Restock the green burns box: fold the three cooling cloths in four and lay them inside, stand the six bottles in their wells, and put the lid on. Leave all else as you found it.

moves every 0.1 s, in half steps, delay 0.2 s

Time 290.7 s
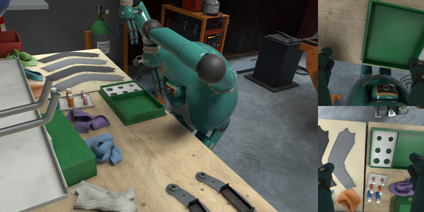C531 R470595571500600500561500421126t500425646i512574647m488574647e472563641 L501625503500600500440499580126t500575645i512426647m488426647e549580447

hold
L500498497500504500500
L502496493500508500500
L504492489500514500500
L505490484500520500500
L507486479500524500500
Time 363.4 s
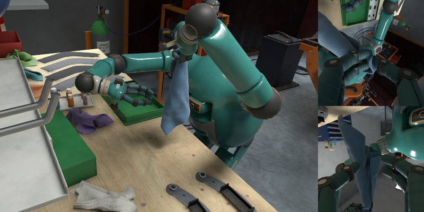C531 R501618464598518495505500600035t500473645i512525647m488526646e461619538 L521567451490557582460423549000t500506644i512491646m488491645e579587408

hold
R500500500
hold
hold
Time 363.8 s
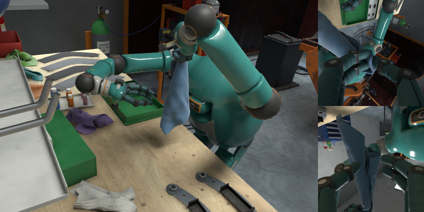C531 R501618463598518495505500600035t500473645i512525647m488526646e461619538 L521567451490557582459423549000t500506644i512491646m488491645e579587408

hold
R498500501500502500500 L500500500500496497500
R497500502 L499500498501492494500
R495500504501504502500 L498500497503486490500
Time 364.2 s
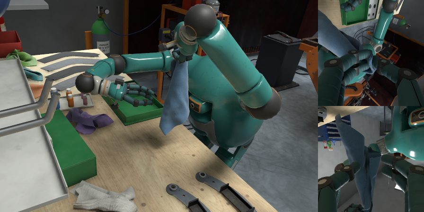C531 R501618463598518495505500600035t500473645i512525647m488526646e461619538 L521567451490557582459423548000t500506644i512491646m488491645e579587408

R492498503500508503500i500501500 L496500495505482486500
R491498505500510503500 L496500495505478484500
R491500505501510502500 L495500496505476484500
R491500505501510502500 L495500496505476484500
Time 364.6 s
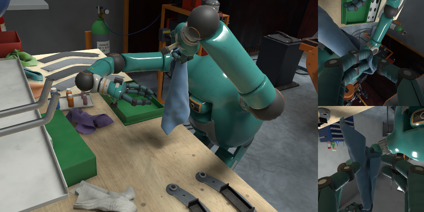C531 R500618464598519490510500600035t500473645i512525647m488526646e460619541 L520567450485556582448426541000t500506644i512491646m488491645e581587407

R491498505500508503500t500499500m500501500 L496500495505476484500e524496494
R491498505500508503500 L495500494507476482500
R491500505501510502500 L495500494507476482500
R489500506501510502500 L495502496504476482500
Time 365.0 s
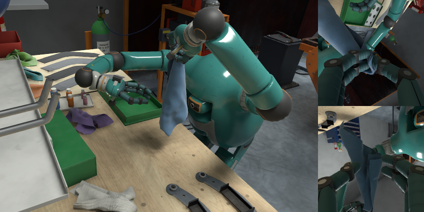C531 R498618465597520484516500599036t500473645i512526647m488526646e458618546 L519567450477555581432432527000t500506644i512491646m488491645e586587406

R489498506502510503500 L495498496505476484500
R491498505502510503500 L495500496505476484500
R491500505500508503500 L494500495507476482500
R491500505500508503500 L496500495507476482500
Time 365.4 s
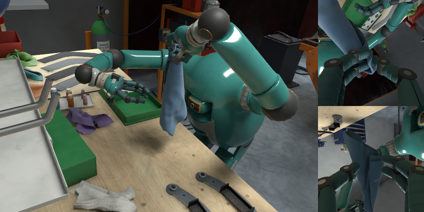C531 R495618466594523476525499597036t500472645i512526647m488526646e457617552 L518567448469555578419442509000t500506644i512491646m488491645e590586405

R491498505501510502500i500501500 L495500496504476482500
R489498506501510502500 L495498496504476482500
R489500506500510503500 L495498496505476484500
R491500505500510503500 L496500495507476482500
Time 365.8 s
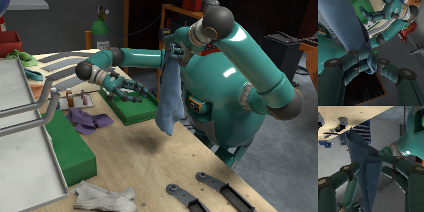C531 R493618466592524470531499595037t500472645i512526647m488526646e456616555 L516567448464556574412453493000t500506643i512491646m488491645e592585405

R491498505501510502500t500499500m500501500 L496500495507476482500
R491498505502508503500 L494500495505476484500e514486505
R491500505501508504500 L494500495505476484500
R491500505500510503500 L495498496505476484500
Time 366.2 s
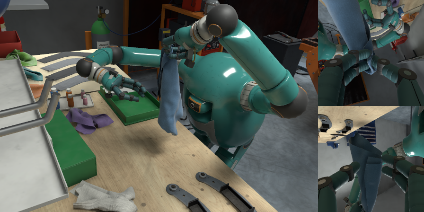C531 R491617467589526464538499593037t500472645i512527647m488527646e455616560 L515567446458558570410465475000t500506643i512491646m488491645e595583406

R491498505501510502500i500501500 L495500496505476481500
R491498505501510502500 L495500496505476481500
R491498505501510502500 L495500496505476484500
R491500507501510502500 L495500496505476484500
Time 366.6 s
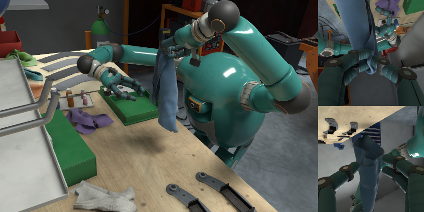C531 R489617468586528458544499590038t500472645i512527647m488527646e455614564 L514567445454561564412479457000t500506643i512491646m488491645e597580407

R491500505500508503500t500499500m500501500 L495498496505476484500
R491500505500508503500 L495498496505478484500
R492498503501508502500 L495500496505480486500
R495500504501506502500 L496500498504486489500
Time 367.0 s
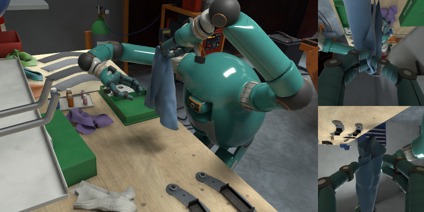C531 R487617469582530452550500586039t500471645i512528647m488528646e455613569 L513567445451565558420492441000t500506643i512491646m488491645e598578408

R497500502501504502500 L497500500501490492500
hold
L500500500
hold
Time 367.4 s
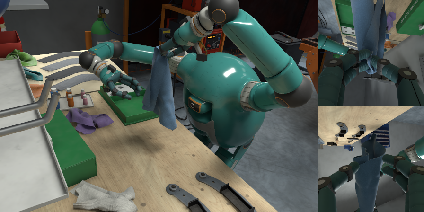C531 R486617470580531449554500584040t500471645i512528647m488528646e455612572 L512567444450567555426499433000t500506643i512491646m488491645e597577409

hold
hold
hold
hold
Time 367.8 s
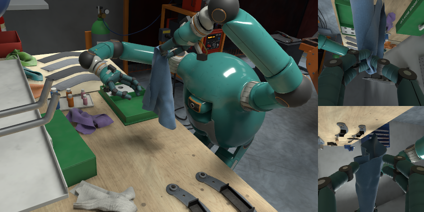C531 R486617470580531449554500584040t500471645i512528647m488528646e455612572 L512567444450567555426499433000t500506643i512491646m488491645e597576409

hold
L500500500502498499500
hold
L500500500500500500500
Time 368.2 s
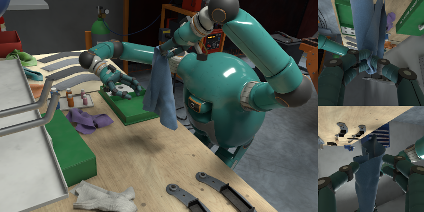C531 R486617470580531449554500584040t500471645i512528647m488528646e455612572 L512567444450567555426499433000t500506643i512491646m488491645e597576409

hold
hold
hold
hold
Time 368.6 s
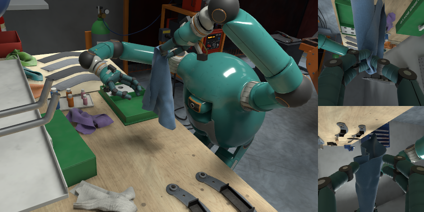C531 R486617470580531449554500584040t500471645i512528647m488528646e455612572 L512567444450567555426500433000t500506643i512491646m488491645e597576409

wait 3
R500500497500498500500 L503500500500504500500
R502500496499496498500i500501500 L504500502500506500500
R506500495499492498500 L507500502500510500500
R508500494499488498500t500499500m500501500 L509498505500512500500
R509498493498486497500i500501500 L509498505501514502500
R509500493499486496500i500501500 L511500504501516502500
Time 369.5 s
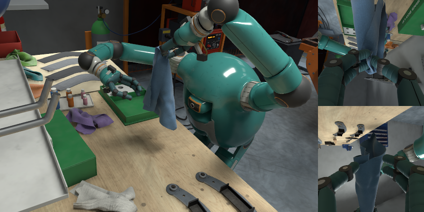C531 R487617469582530451551500586040t500471645i512528647m488528646e455613569 L513567444453567557423500436000t500506643i512491646m488491645e597577409

R509502493500486497500t500499500m500501500 L512500506502518499500
R511500491500486497500t500499500i500501500m500501500 L511500507502516499500
R511498491498486497500i500501500 L511500507500516500500
R511500491498486497500t500499500m500501500 L512500506500518500500
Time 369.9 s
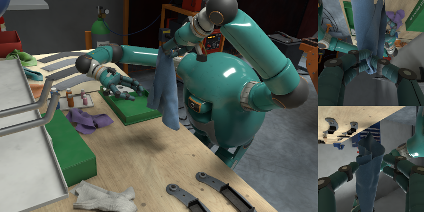C531 R489617468587528460542499591042t500470645i512529647m488529646e455615563 L515567446460567562416500446000t500506643i512491646m488491645e595577409

R511500491499484496500i500501500m500501500 L512500506500518500500
R509500493499484496500t500499500i500501500 L509500505500516500500
R509500493498486497500i500501500m500501500 L509500505500516500500
R511500491499486498500t500499500i500502500m500501500 L512500506502516499500
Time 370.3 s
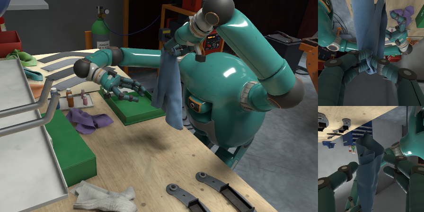C531 R491617466592525470531499595044t500469645i512530647m488530647e456616555 L518567447468567567410500457000t500506643i512491646m488491645e592578409

R511500491500484497500i500501500 L513500507502516499500e495496504
R511500491499484496500t500499500i500501500m500502500 L511500507500516500500
R511500491499486496500t500499500i500501500 L511498507500516500500
R511500491500486497500t500498500 L511500507500518500500
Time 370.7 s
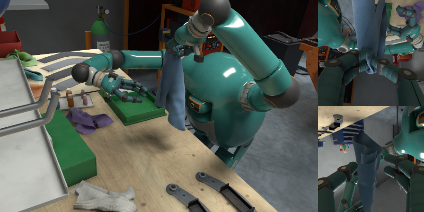C531 R494617465595523481520499598045t500468645i512531647m488531647e458617547 L521567449477566571405501468000t500506643i512491646m488491645e590578410

R511500491499486498500t500499500i500501500 L511500507500518500500
R511500491498486497500t500499500i500501500m500501500 L511500504500516500500
R509500493499486496500 L511500504500514500500
R508498494500488497500 L509500505500514500500
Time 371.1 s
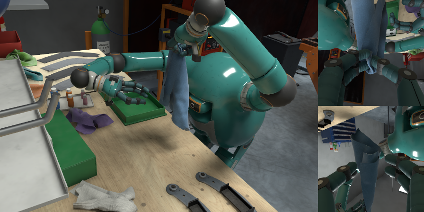C531 R496617463598520491509500600048t500467645i512532647m488532646e461618539 L523567450486567573402500481000t500506643i512491646m488491645e587578410

R508500494499490498500 L506500505500512500500
R505500496499492498500 L504500505500508500500
hold
hold
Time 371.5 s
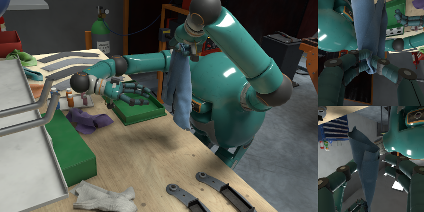C531 R498617462598518501499500600049t500467645i512532647m488533646e465618531 L525567451494567574400500492000t500506643i512491646m488491645e585578411

hold
hold
hold
hold
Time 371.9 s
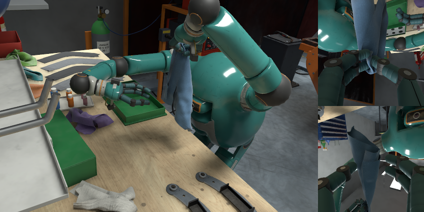C531 R498616462598517502498501600049t500467645i512532647m488533646e465618531 L526567452494567574400500493000t500506643i512491646m488491645e584578411

hold
hold
R507500499
R516502501
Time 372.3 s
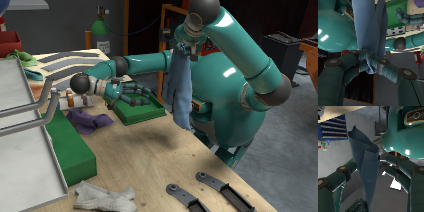C531 R498617462598517502498500600049t500467645i512532647m488533646e465618531 L526567452494567574400500492000t500506643i512491646m488491645e584578411

R521502501e494498512
R527504502500500497500e493498511
R532504503e493504511
R537504502
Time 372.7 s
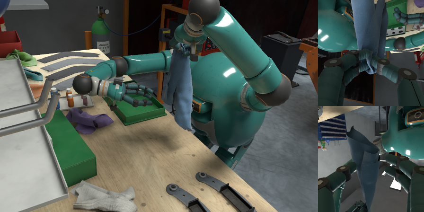C531 R501617462598517502498500600049t500467645i512532647m488533646e464619532 L526567452494567574400500492000t500506643i512491646m488491645e584578411

R537504502
R536504500500500497500
R536504500
R537504502
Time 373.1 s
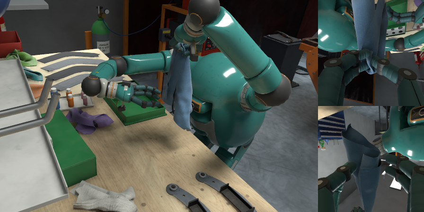C531 R509618462599516502498500600049t500467645i512532647m488533646e463620534 L526567452494567574400500492000t500506643i512491646m488491645e584578411

R534504501
R528504501
R523502500500500497500
R517502502
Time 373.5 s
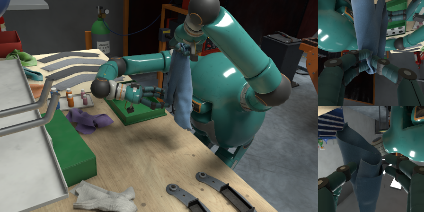C531 R516619463599515502498500600049t500467645i512532647m488533646e462621536 L526567452494567574400500492000t500506643i512491646m488491645e584578411

R508502501
R503500500
hold
hold
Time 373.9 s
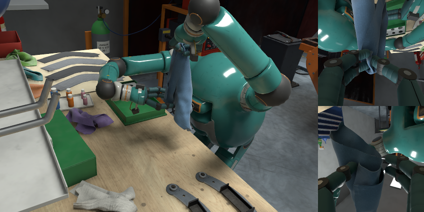C531 R520619463599514502498500600049t500467645i512532647m488533646e462622536 L526567452494567574400500492000t500506643i512491646m488491645e584578411

Rt500501500i500499500m500499500
Rt500506499i500495499m500496499
Rt500502500i500498500m500499500
Rt500506499i500495499m500495499
Rt500501500i500499500m500499500
Rt500499500i500500501
Rt500499501i500501501m500501501
Rt500504500i500496500m500497500
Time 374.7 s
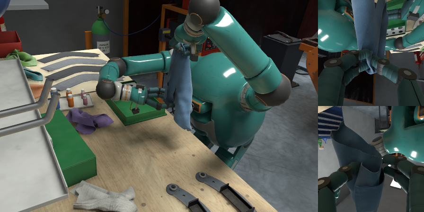C531 R520619463599514502498500600042t500470645i512529647m488529646e462622536 L526567452494567574400500492000t500506643i512491646m488491645e584578411

Rt500510498i500492498m500493499
Rt500514496i500489497m500490498
Rt500512497i500490498m500490498
Rt500509498i500492499m500492499
Rt500506499i500494499m500493499
Rt500505499i500494499m500494499
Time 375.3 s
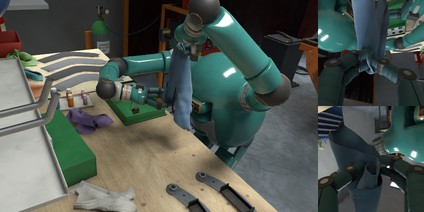C531 R520619463599514502498500600020t500483642i512520645m488521645e462622536 L526567452494567574400500492000t500506643i512491646m488491645e584578411

Rt500505499i500495499m500495499
Rt500504500i500495500m500496500
Rt500503500i500496500m500496500
Rt500503500i500497500m500496500
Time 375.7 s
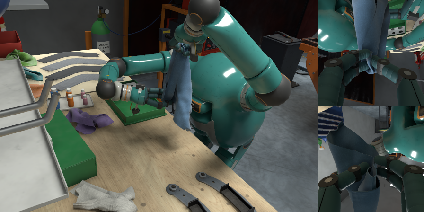C531 R520619463599514502498500600006t500490641i512513644m488514644e462622536 L526567452494567574400500492000t500506643i512491646m488491645e584578411

Rt500504499i500496499m500496499
Rm500496499
Rt500504499i500496499m500496499
hold
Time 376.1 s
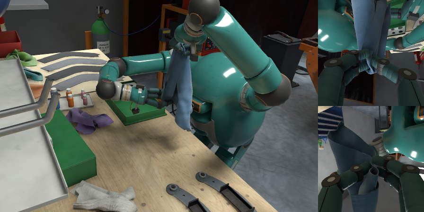C531 R520619463599514502498500600000t500493641i512509644m488510644e462622536 L526567452494567574400500492000t500506643i512491646m488491645e584578411

Rm500496499
Rt500504499i500496499m500495499
hold
Rt500505499
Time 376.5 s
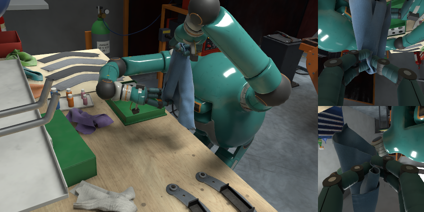C531 R520619463599514502498500600000t500493642i512508644m488510644e462622536 L526567452494567574400500492000t500506643i512491646m488491645e584578411

Ri500496499m500494498
Rt500506498i500495499
hold
Ri500494498m500493498
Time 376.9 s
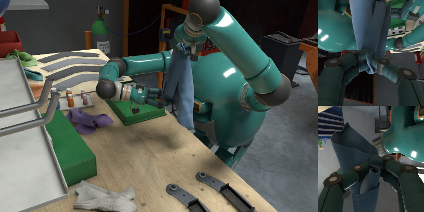C531 R520619463599514502498500600000t500494642i512508644m488510645e462622536 L526567452494567574400500492000t500506643i512491646m488491645e584578411

Rt500506498
hold
R497498500500502503500t500507497i500494498m500493497 L502500499500498500500
R494496502501504504500m500492497 L502500493
